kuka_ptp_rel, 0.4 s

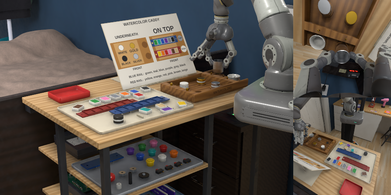R joints 33 36 -15 91 -4 63 -69, 500 -412 88, 3 0 -100, 100 0 3, 42, tips 0 -34 176, 30 114 166, 0 31 178, -30 111 168. Torso joints 703. Camera -444 1458 639, 55 -77 -33, -82 -58 -1

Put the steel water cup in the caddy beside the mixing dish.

PTP_REL {A1 0.12, A2 0.81, A3 0.28, A4 0.57, A5 0.75, A6 -1.65, A7 0.37}
GRIP(27.2)
